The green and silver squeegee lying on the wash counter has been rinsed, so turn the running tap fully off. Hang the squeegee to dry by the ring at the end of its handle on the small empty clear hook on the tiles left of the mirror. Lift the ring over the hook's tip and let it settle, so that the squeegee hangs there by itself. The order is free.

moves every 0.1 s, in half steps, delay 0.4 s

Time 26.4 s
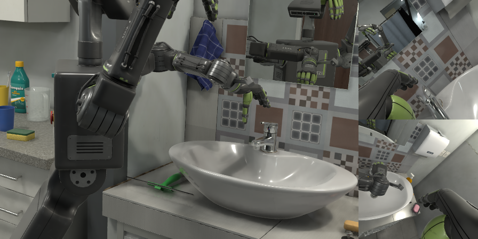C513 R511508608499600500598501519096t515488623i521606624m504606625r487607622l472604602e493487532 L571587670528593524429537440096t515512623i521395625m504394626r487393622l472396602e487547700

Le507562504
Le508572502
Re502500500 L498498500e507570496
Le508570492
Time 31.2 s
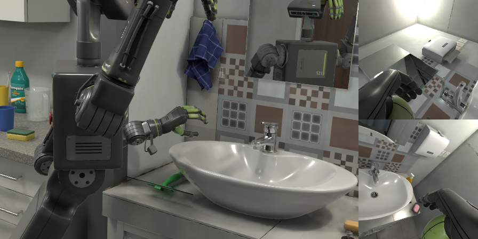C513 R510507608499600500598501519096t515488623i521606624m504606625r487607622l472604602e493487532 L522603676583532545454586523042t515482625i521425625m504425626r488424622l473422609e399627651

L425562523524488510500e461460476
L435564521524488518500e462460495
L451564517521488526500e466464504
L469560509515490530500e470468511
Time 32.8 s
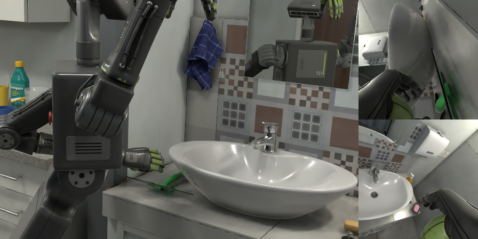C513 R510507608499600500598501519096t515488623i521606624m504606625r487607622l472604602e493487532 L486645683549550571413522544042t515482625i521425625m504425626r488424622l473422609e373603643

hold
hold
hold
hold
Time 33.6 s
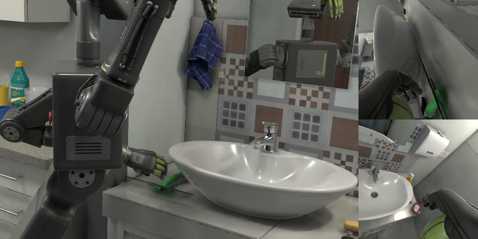C513 R510507608499600500598501519096t515488623i521606624m504606625r487607622l472604602e493487532 L487648680538560570410506543042t515482625i521425625m504425626r488424622l473422609e375602657

L519512507499512498500
L527522517499520496500
L536530523497524495500
L537536525498514500500
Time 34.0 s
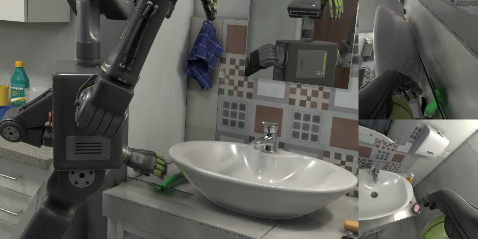C513 R510507608499600500598501519096t515488623i521606624m504606625r487607622l472604602e493487532 L487648680538560570410506543042t515482625i521425625m504425626r488424622l473422609e374602657

L531534524501502504500t500494500i500505500m500506500r500505500l500505500
L522524518501496506500
L514514512501496504500t500494500i500505500m500506500r500505500l500505500
L505508503t500499500i500505500m500506500r500505500l500505500
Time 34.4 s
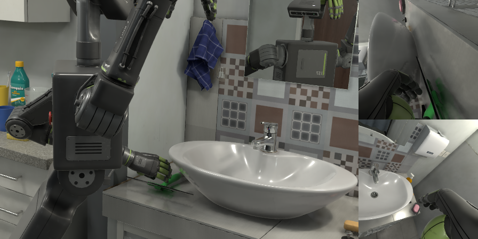C513 R510507608499600500598501519096t515488623i521606624m504606625r487607622l472604602e493487532 L493653683549559564417510555042t515482625i521425625m504425626r488424622l473422609e379601668

L502502500500498502500i500505500m500506500r500505500l500505500
Li500505500m500506500r500505500l500505500
L500498498500500500500i501505500m500506500r500505500l500505500
Li501505500m500506500r500505500l500505500
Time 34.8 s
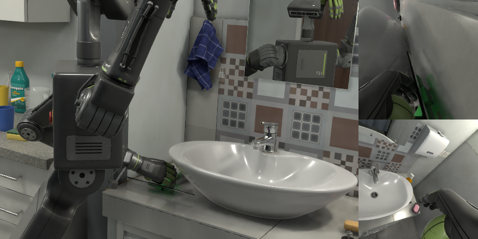C513 R511507608499600500598501519096t515488623i521606624m504606625r487607622l472604602e493487532 L498659688547561564417507555032t515477625i521429625m504431626r488429622l473427609e385605674

L500500498i500505500m500506500r500505500l500505500
Li500506500m500506500r500505500l500505500
Li500506499m500501499r500505500l500505500
Li500506500r500505500l500505500
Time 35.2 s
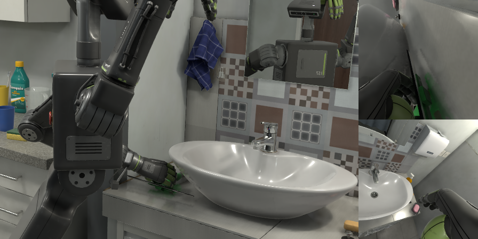C513 R510507608499600500598501519096t515488623i521606624m504606625r487607622l472604602e493487532 L498659688546561564416506554025t515477625i521435625m504438626r488435622l472433609e385606674

L498500500502500500500i500506500m500499499r500505500l500505500
L497492497509500496500t500495500i500501500m500501500r500505500l500505500
L495484495517500490500t501480495i500508496m500505498
L498478493520500486500t503466488i499514493m500509496
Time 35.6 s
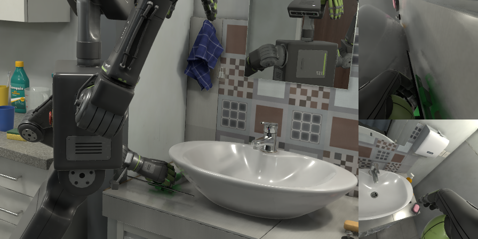C513 R510507608499600500598501519096t515488623i521606624m504606625r487607622l472604602e493487532 L498659688546561564416507554021t515478625i521441626m504443626r488441622l472439609e385606674

L498480493517500488500i499517492
L499486496512502493500t502470489i499519492m501511496r500502500l500502500
L500494498t503467487i498521491m501512495
Lt503464484i497523489m501514494
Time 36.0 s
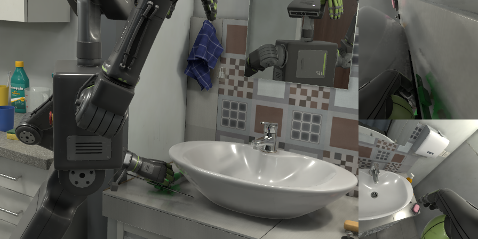C513 R510507608499600500598501519096t515488623i521606624m504606625r487607622l472604602e493487532 L498658688548556568416506554018t516475625i521442626m504442625r488447622l472445609e383608668

Lt504460481i497525488m501515493
L499498496500498500500t503461482m502513494
L492498484500494500500
L481498469498488500500m502514493
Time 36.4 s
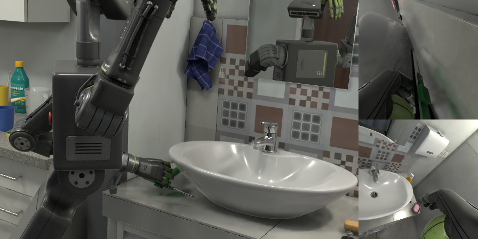C513 R510507608499600500598501519096t515488623i521606624m504606625r487607622l472604602e493487532 L497655687552546572417506556015t516472624i522442626m504442625r488449622l472447609e382610660

L464498444496478501500
L452498425495470503500
L450498424495468503500
L459502432493472502500e508472341
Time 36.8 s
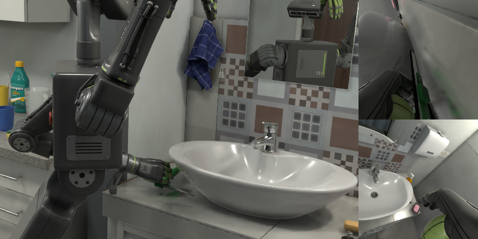C513 R510507608499600500598501519096t515488623i521606624m504606625r487607622l472604602e493487532 L497655686550547573416506554014t516471624i522442626m503443625r488449622l472448609e381611657

L472512452489478503500e507476413
L483520475485486504500t501470489i497519492m502511495
L492520492485494504500t500489498i499507498m501504499
L498516500489498503500t500501500i501499500m500499500r500499500l500499500e491506539
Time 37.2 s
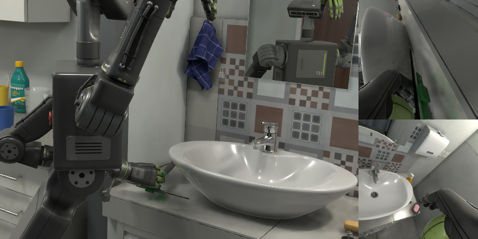C513 R510507608499600500598501519096t515488623i521606624m504606625r487607622l472604602e493487532 L487655673534550580407507536014t516471624i523442626m502443625r488449622l472448609e379610625

Lt500503500i502498500m500497500r500496500l500496500e492506535
L500504498t500504499i501495500m499494500r500494500l500494500
Lt499513499i500483499m499482500r500476500l499480500
L500504498t499516499i500479498m501484499l500476500e497500514
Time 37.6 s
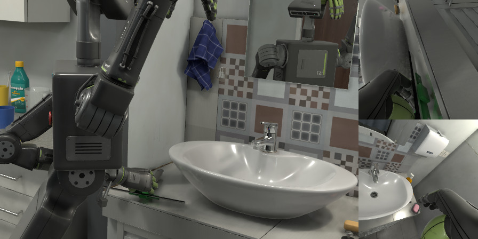C513 R510507607499600500598501519096t515488623i521606624m504606625r487607622l472604602e493487532 L482658666523559578403507524015t516472624i520441626m502443625r488449622l472448609e379607615

L500504498t499515499i499477498m502487499e495502519
L502502500500500502500t500509500i499485498m502495500r500492500e498502518
L502500507495500503500i499491499e496504532
L506496518491502504500t500494501i500502501m501501500r500498500e496508559
